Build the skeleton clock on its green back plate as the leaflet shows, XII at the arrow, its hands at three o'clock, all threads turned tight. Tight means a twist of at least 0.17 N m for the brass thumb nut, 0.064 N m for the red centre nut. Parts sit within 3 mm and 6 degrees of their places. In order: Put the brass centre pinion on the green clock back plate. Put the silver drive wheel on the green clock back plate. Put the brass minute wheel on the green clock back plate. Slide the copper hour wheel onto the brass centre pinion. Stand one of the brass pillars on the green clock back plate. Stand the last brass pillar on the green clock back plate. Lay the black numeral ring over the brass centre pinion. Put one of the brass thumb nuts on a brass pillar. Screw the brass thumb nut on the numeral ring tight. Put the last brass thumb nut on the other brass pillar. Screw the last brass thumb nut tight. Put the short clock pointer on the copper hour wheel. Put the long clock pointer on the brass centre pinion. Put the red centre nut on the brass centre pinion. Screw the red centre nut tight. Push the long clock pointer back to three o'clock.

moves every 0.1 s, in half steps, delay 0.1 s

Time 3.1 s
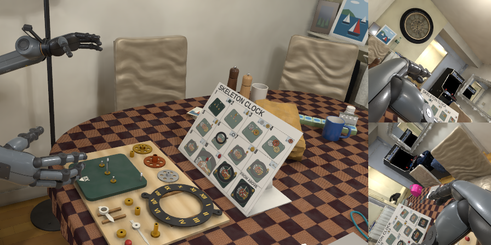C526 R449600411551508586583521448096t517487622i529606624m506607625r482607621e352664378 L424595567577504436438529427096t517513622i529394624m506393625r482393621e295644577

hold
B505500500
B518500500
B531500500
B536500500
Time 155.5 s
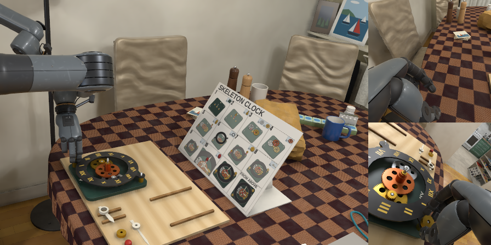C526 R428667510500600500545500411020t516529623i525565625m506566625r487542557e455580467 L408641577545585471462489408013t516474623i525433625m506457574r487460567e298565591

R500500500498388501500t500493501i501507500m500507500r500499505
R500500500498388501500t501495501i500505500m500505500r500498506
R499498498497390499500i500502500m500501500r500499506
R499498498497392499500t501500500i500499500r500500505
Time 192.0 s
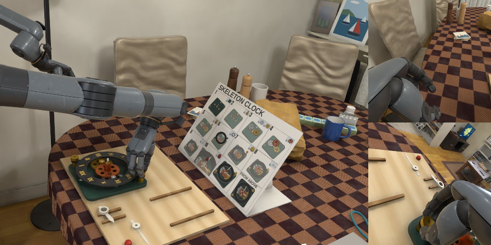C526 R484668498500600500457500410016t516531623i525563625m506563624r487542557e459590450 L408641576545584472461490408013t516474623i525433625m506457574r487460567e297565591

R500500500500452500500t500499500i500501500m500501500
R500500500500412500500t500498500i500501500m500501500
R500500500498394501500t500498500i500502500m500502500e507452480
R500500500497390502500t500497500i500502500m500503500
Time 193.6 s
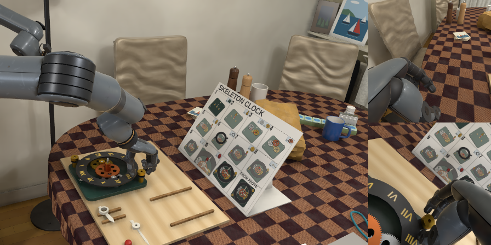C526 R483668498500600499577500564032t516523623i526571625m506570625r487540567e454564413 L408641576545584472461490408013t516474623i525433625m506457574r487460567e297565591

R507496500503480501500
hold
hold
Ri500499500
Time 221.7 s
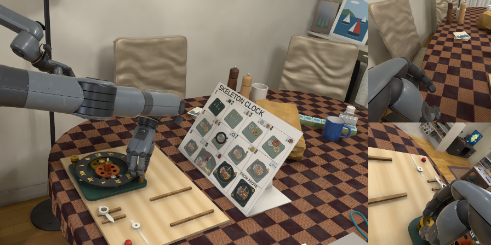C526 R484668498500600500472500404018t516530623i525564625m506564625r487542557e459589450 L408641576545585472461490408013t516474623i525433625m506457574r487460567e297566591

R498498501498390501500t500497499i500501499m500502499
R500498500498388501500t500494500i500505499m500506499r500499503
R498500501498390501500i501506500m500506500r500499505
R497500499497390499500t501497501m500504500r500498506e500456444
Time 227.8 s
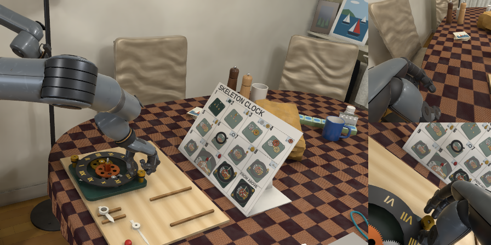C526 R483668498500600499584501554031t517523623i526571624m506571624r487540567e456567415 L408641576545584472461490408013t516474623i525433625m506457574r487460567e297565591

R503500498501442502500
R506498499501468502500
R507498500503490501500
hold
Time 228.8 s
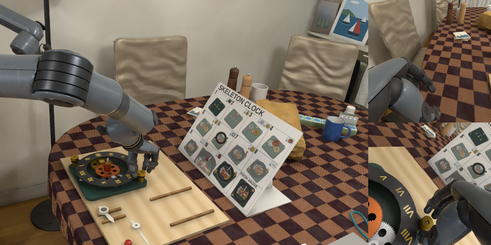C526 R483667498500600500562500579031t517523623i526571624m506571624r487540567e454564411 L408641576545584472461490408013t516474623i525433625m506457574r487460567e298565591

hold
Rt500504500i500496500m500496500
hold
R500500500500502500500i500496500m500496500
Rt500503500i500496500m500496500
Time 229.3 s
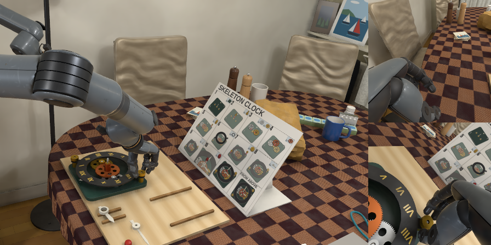C526 R484668498500600500562500579025t517526623i525567624m506568624r487540567e454564411 L408641576545584472461490408013t516474623i525433625m506457574r487460567e298565591

Ri500496500m500496500
R500500500500502500500t500503500i500496500m500496500
R500500500500504500500i500501500m500495500
R499500498500512500500t500504499i500497499m500498499
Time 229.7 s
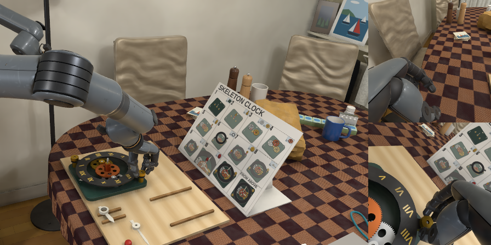C526 R484667498500600500563500578019t517528623i525564625m506564625r487540567e454564411 L408641576545584472462490408013t516474623i525433625m506457574r487460567e298565591

R497502499498538501500t502517495i499491497m500493496r500501498
R498500501500566500500t503523492i499487496m500490495r500500497
R501498502501584497500t503522492i499487496m500488495
R501498502501596497500t503524491i499485495m500487495r500500497
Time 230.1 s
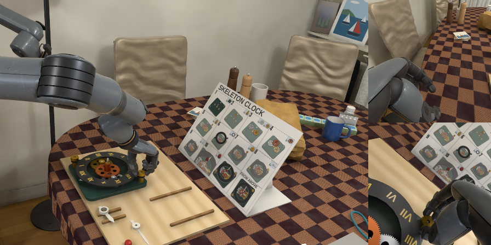C526 R483668498499600500586501551015t516531622i525563624m506563624r487540564e455566413 L408641576545585472462490408013t516474623i525433625m506457574r487460567e298565591

R501498502501602497500t504527489i499484495m500487494r500500497e522518573
R502498503501604497500t505529487i499484494m500486493r500500497
R501498502501602497500r500500497
R503498501501602497500
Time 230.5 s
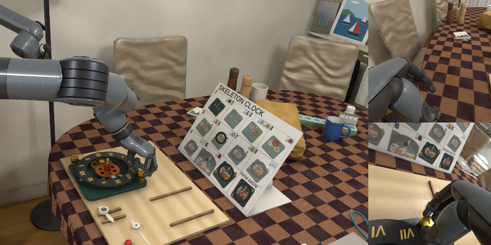C526 R483668498500600500598500479014t516531622i525562624m506562624r487540561e459570426 L408641576545584472462490408013t516474623i525433625m506457574r487460567e297566591

R503498501502604499500r500501497
R501498502500604500500
R500500500500604500500
R500500500502604499500r500501499
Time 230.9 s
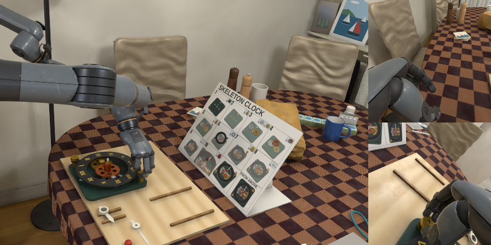C526 R484668498500600500556500417014t514531622i525562624m506562624r487541558e461578440 L408641576545585472462490408013t516474623i525433625m506457574r487460567e297565591

R497500499502602499500t507523492i499489496m500489495r500501499
R497500499502600499500t508519494i499490497m500490496r500501499
R496500500500578500500t509523492i499488496m500488495r500501499
R496500500500538500500t510526490i499487495m500486494
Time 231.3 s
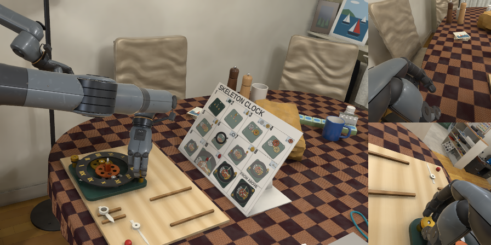C526 R484668498500600500484500401015t513531622i525561624m506563624r487542557e460587448 L408641576545585472462490408013t516474623i525433625m506457574r487460567e297565591

Rt511530487i499485494m500485493
hold
Rt512530487
Rt506516495i499492497m500493497
R498498501500498500500t500499500i500499500m500499500
R498498501500478500500t500499500i500501500m500501500
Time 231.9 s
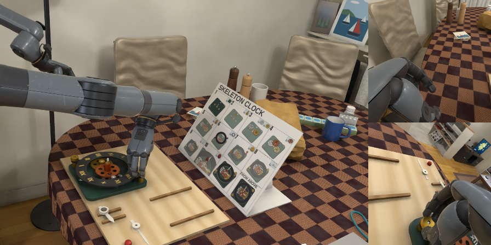C526 R484668498500600499475499403015t512531622i525562624m506562624r486543556e459589450 L408641576545585472461490408013t516474623i525433625m506457574r487460567e297566591

R498500501501446502500t500499500i500501500m500502500
R498500501501424502500t500499500i500501500m500502500
R499500503498416501500t500498500i500502500m500503500
R498500501498416501500t502494500i501505500m500506500r500499504e505460476
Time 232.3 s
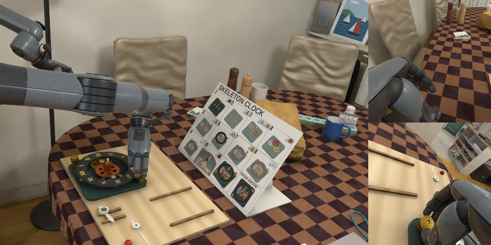C526 R484668498500600500509500400020t512529622i525565625m506564624r486543556e460585447 L408641576545584472461490408013t516474623i525433625m506457574r487460567e297566591

R500498500498416501500t504494501i501506500m500507500r500499505
R500496500498436501500t503496501i500504500m500504500r500500506
R499498498500470500500t502499501r500499506
hold
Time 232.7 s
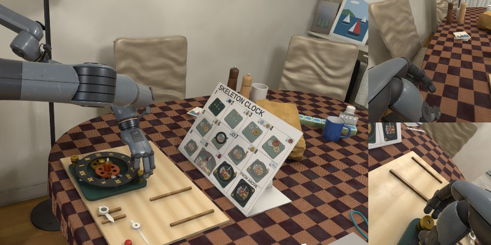C526 R483668498500600500563500422032t515523623i526570625m506571624r487542561e460578441 L408641576545584472462490408013t516474623i525433625m506457574r487460567e297565591

R500502500500500500500t501501500r500499504
Rr500499502
Rt501506500i500495500m500496500
Rt501505500
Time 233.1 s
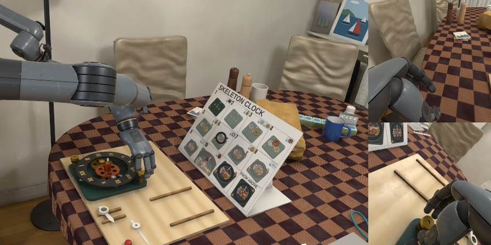C526 R484668498500600500565500424031t516523624i526570625m506571624r487541566e461577441 L408641576545584472462490408013t516474623i525433625m506457574r487460567e298565591

Rt500505500i500495500m500496500
R500500500500502500500t500504500i500495500m500496500
Ri500495500m500496500
Rt500499500i500500499m500496500
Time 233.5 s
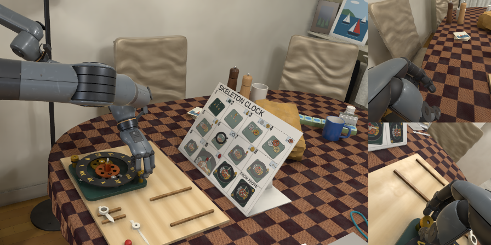C526 R484668498500600500565500424021t517528624i525565625m506566624r487540567e461578441 L408641576545584472461490408013t516474623i525433625m506457574r487460567e298565591

R500500500500502500500i500501500m500496501
R500500500500506500500t500502499i500498499m500501500
R498500501500524500500t501515496i499492498m500496498r500500499
R498500501502554499500t502522494i499488497m500492496r500500497
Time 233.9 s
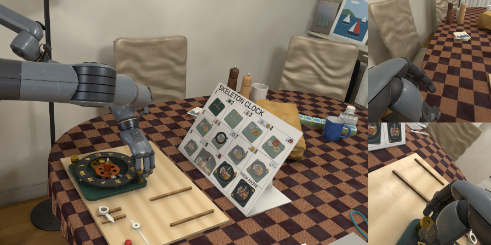C526 R484668498500600500563500422020t517528624i525565625m506563625r487540567e461578441 L408641576545584472461490408013t516474623i525433625m506457574r487460567e298565591

R500500500502574499500t503523493i499487497m500490496
R502500499502580499500t505523492i499487496m500489495r500500497
R499500498502580499500t507525491i499487496m500488495r500500497
R497500499502582499500t507528489i499488495m500485493r500500497
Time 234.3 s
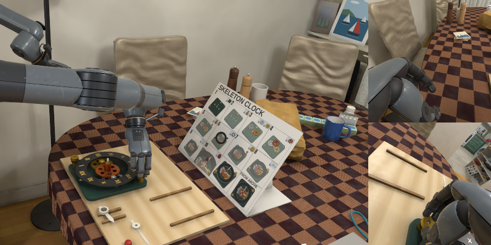C526 R484668498500600500519500402015t514531623i525561624m506564625r487540563e460583447 L408641577545585472462490408013t516474623i525433625m506457574r487460567e298565591

R497498499500564500500t508530487i499487495m500483492r500500497
R495498499501530502500t510532486m500482491r500500497
R493498500500508500500t512532486
R493498500500502500500t513532486r500501498
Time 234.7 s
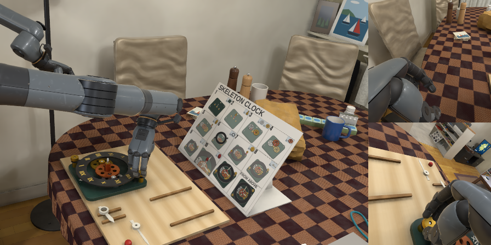C526 R485668498500600500476500403013t511532623i525559623m506565624r487540560e459588450 L408641576545585472462490408013t516474623i525433625m506457574r487460567e298565591

hold
Rt507517495i499494498m500491497
Rt499500500i500499500m500499500r500499501
Rt500499500i500501500m500501500
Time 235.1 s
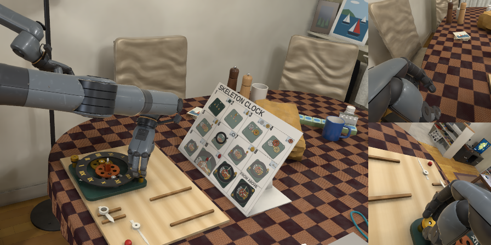C526 R485668498500600500475500403014t511531623i525559624m506565625r487541558e459588450 L408641576545585472461490408013t516474623i525433625m506457574r487460567e298565591

Rt500499500i500502500m500501500
Rt501499500i500503500m500502500
Rt501498500i500503500m500503500
Rt504491500i501510500m500508500r500500503
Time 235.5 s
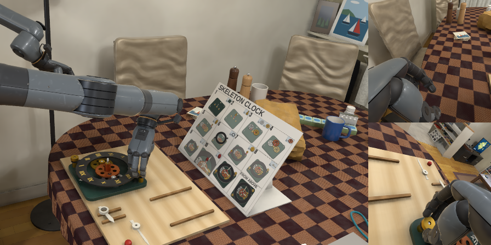C526 R485668498500600500474500403020t510529623i525562624m506567625r487540559e459588450 L408641576545585472461490408013t516474623i525433625m506457574r487460567e298565591

Rt505491500i501511500m500506500r500500505
Rt505494500i501510500r500500505
Ri500504501r500500505
Ri500500501
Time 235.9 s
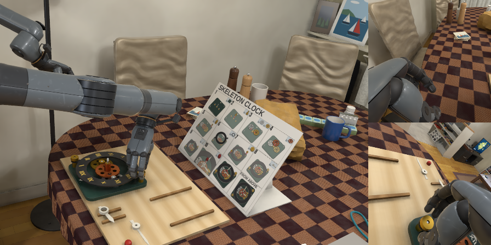C526 R484668498500600500475500403037t515520623i526574624m506573625r487540564e459588450 L408641576545584472462490408013t516474623i525433625m506457574r487460567e297565591

Rm500499500
Rt501500501i500499500
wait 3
R500492500
R499484498
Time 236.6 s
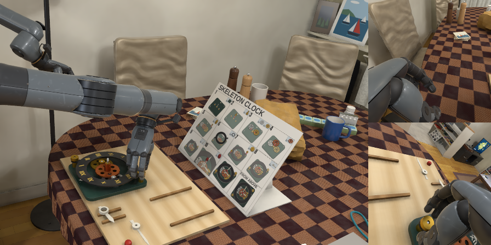C526 R484668498500600500475500403036t517520624i526573625m506573625r487540566e459588450 L408641576545584472462490408013t516474623i525433625m506457574r487460567e298565591

R491476489499504498500
R483472475500508496500
R471472454499514494500e508468451
R462480439498518492500e506462439
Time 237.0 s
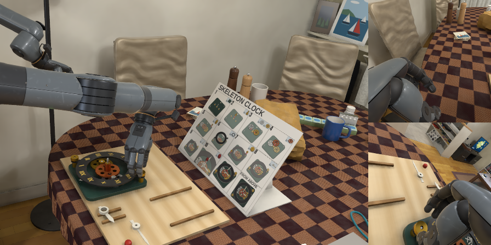C526 R482663496502600499472500404036t517520624i526573625m506572625r487540566e460585445 L408641577545584471461490408013t516474623i525433625m506457574r487460567e298565591

R462492439498518492500
R467500448497516495500
R478506467
R491508484498504501500
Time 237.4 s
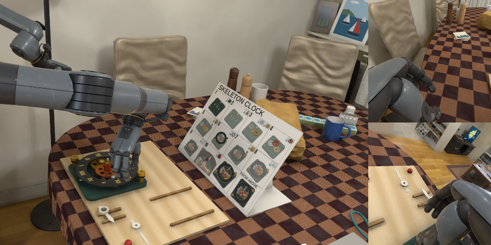C526 R475661483508600497460500408036t517520624i526573625m506572625r487540566e460580433 L408641576545584472461490408013t516474623i525433625m506457574r487460567e298565591

R497506495500502500500
hold
hold
hold
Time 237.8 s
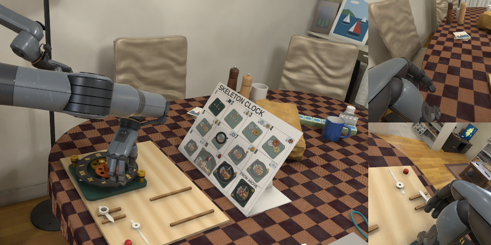C526 R474662481508600497459500409036t517520624i526573625m506572625r487540566e460580431 L408641576545584472461490408013t516474623i525433625m506457574r487460567e298565591

Rt500499500i500501500m500500499
Rt500492501i501509502m500491495
Rt500481501i502520502m500476478
Rt500473499i502527499m500475463
Rt500475497i502522497m500483460
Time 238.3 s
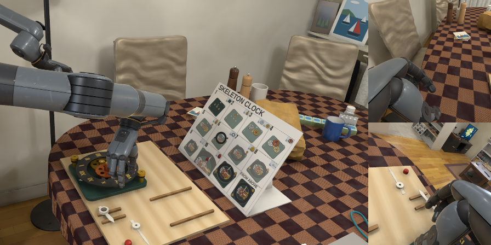C526 R474662481508600497459500409047t517508625i527588627m506554610r487540566e460580431 L408641576545584472461490408013t516474623i525433625m506457574r487460567e298565591

Rm500494476
Rm500499489
Rm500500495
hold
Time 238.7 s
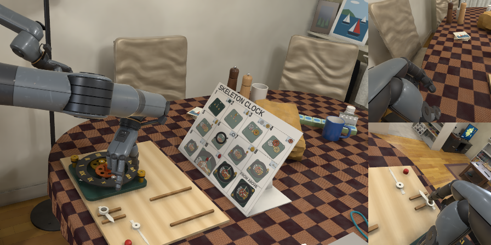C526 R474662481508600497459500409070t517488622i529604624m506544577r487540566e460580431 L408641576545584472461490408013t516474623i525433625m506457574r487460567e298565591

R499500498t500504501i499494501
R497502495499502498500t500510502i499489501
R496504493t500510501i499489500
R493504492500502500500t500512501i499493499
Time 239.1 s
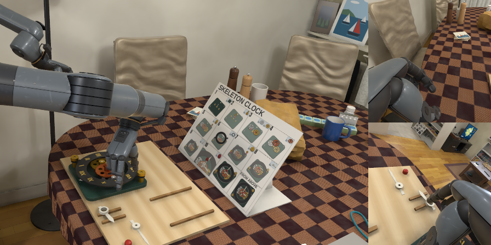C526 R473662481509600496458500409059t517494624i528594626m506544575r487540566e460580431 L408641576545584472461490408013t516474623i525433625m506457574r487460567e298565591

R491504489499504498500t500511500i499493499
R488506484499506498500t500511500i499489500
R485508479499506498500t500510500i499489500
R484508477500506496500t500510500i499488500
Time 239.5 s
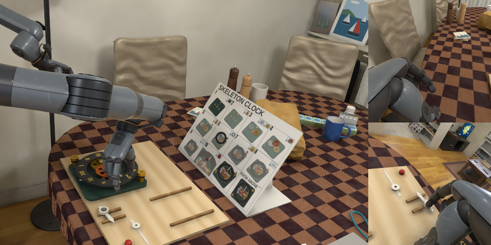C526 R471663478509599495455500411040t517508624i527583625m506544575r487540566e460580429 L408641576545584472461490408013t516474623i525433625m506457574r487460567e298565591

R483508475500508496500t500509500i500495500
R481510472498510497500t500508500i499495500
R480512470498510497500t500500499i499495499
R479514468500508496500t501511498i499483496m500499497r500501498
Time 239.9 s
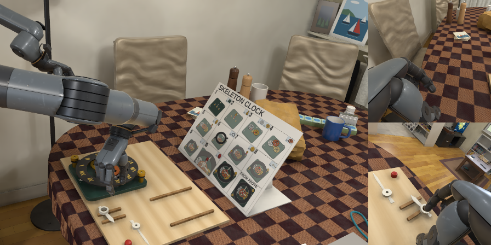C526 R467665472512599494450501414025t517518624i526575625m506544575r487540566e459580424 L408641576545584472461490408013t516474623i525433625m506457574r487460567e298565591

R479514468500508496500t500502500i500499500m500499500r500500501
R481512472500510496500t500508499i499495499m500500499r500500499
R483512475499508498500t500497501i501508502m500500501r500500501
R486512480499506498500
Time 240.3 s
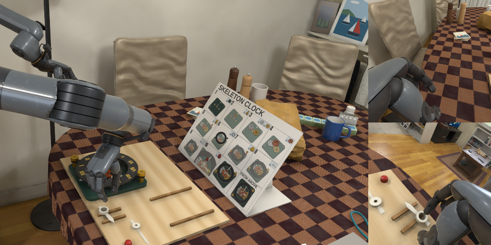C526 R463668466516599492444502417015t517524623i525567624m506544574r487540566e458580419 L408641576545584472461490408013t516474623i525433625m506457574r487460567e298565591

R488512484499504498500t500496501m500500501
R489510485499504498500
R491508489499504498500
R496506493
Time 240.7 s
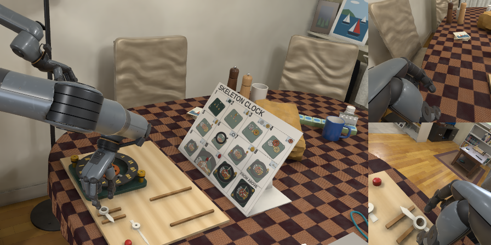C526 R461670462516598491441503419022t517520624i526572625m506544575r487540566e457580416 L408641576545584472461490408013t516474623i525433625m506457574r487460567e298565591

R498504497
R498504497
R499504498
hold
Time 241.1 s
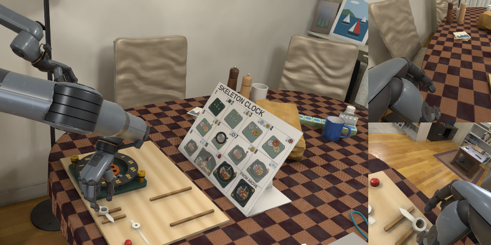C526 R460672461517598491441503419022t517520624i526573625m506544575r487540566e457581416 L408641576545584472461490408013t516474623i525433625m506457574r487460567e298565591

R500500500
R500500500500502500500
hold
hold
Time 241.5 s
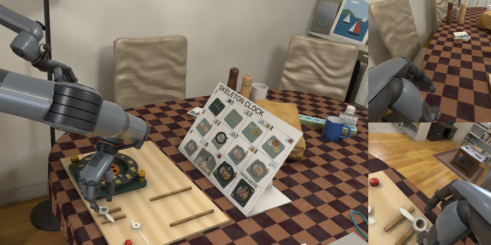C526 R460672461517598491440503420022t517520624i526573625m506544575r487540566e457581416 L408641576545584472461490408013t516474623i525433625m506457574r487460567e298565591

R502504499
R502510496
R502518496
R503522498
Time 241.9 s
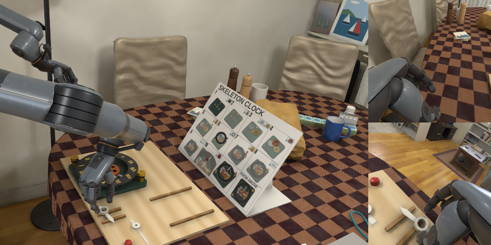C526 R461673461517598491440503420022t517520624i526573625m506544575r487540566e457581416 L408641576545584472461490408013t516474623i525433625m506457574r487460567e298565591

R503518498
R502510499
R500504500
hold
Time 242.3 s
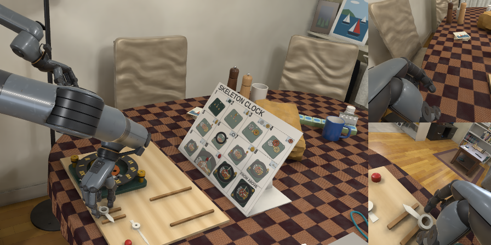C526 R461677461517598491440502420022t517520624i526573625m506544575r487540566e457583417 L408641576545584472461490408013t516474623i525433625m506457574r487460567e298565591

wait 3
Rt500507500i500495500
hold
Rt500507500i500494500
Rt500505500i500494500
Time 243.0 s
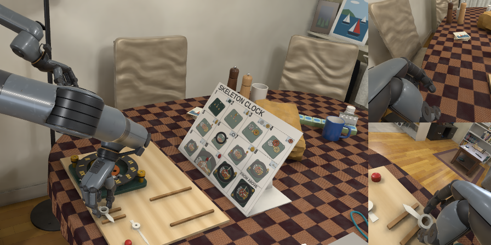C526 R461677461517598491440503420014t517526624i525569625m506544575r487540566e457583417 L408641576545584472461490408013t516474623i525433625m506457574r487460567e298565591

Rt500505500i500494500
R500500500t500505500i500493500
Rt500503499i500495499
Rt500507498i499492497m500500497r500500498
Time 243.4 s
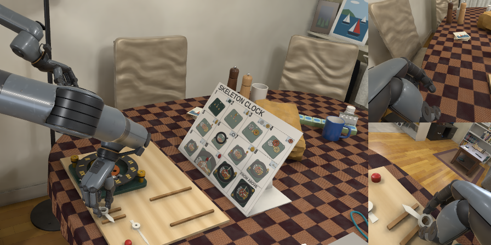C526 R461676460517598491440503420010t517529624i525566626m506544575r487540566e457583416 L408641576545584472461490408013t516474623i525433625m506457574r487460567e298565591

Rt501507498r500500497
Ri499492498m500500497
Rm500500497r500500497
R500498500m500500497
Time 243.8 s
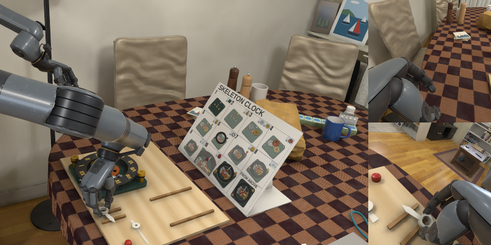C526 R461677460517598491440503420009t516529624i525565625m506544571r487540564e457583416 L408641576545584472461490408013t516474623i525433625m506457574r487460567e298565591

R500494500r500501498
R500488500
R498482501500498500500
R499478503500492500500
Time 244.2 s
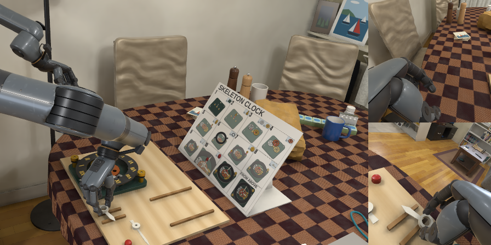C526 R461675461517598491440503420009t516529624i525565626m506544569r487541561e457582416 L408641576545584472461490408013t516474623i525433625m506457574r487460567e298565591

R500476504500484500500
R499474505500476500500
R498476508500470500500
R497478511500466500500e501478506
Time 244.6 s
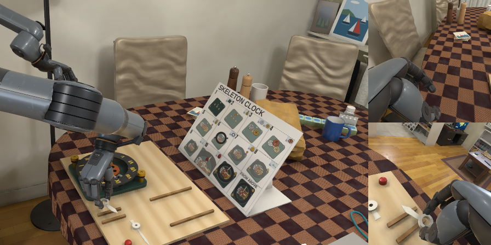C526 R461669462518598494452503412009t516529624i525565626m506544569r487541561e457580415 L408641576545584472462490408013t516474623i525433625m506457574r487460567e298565591

R499480510500464500500
R499480510500462500500
R499480510500462500500
R499480510500464500500
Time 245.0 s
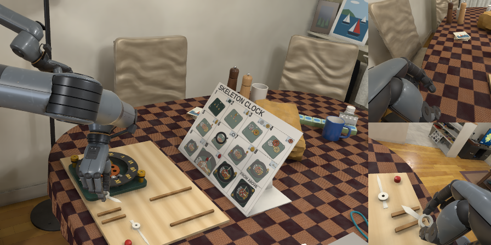C526 R461665464519598500478504402009t516529624i525565626m506544569r487541561e457576416 L408641576545584472462490408013t516474623i525433625m506457574r487460567e298565591

R497482511500464500500
R497480511499464498500
R499480510499464498500
R499480510500464500500
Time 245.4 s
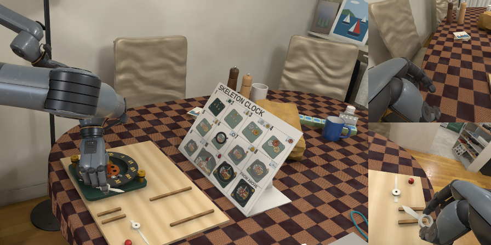C526 R461661466519598505506504400009t516529624i525565626m506544569r487541561e457573415 L408641576545584472461490408013t516474623i525433625m506457574r487460567e298565591

R499480510500464500500t503506499
R499482510500464500500
R500484512500464500500
R499486514500464500500
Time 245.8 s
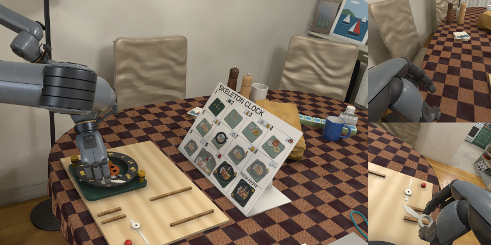C526 R461657469517598510533504406009t517529624i525565625m506544569r487541561e456569413 L408641576545584472461490408013t516474623i525433625m506457574r487460567e298565591

R498490517500462500500
R499494519500462500500
R498498520500464500500
R498500520500464500500
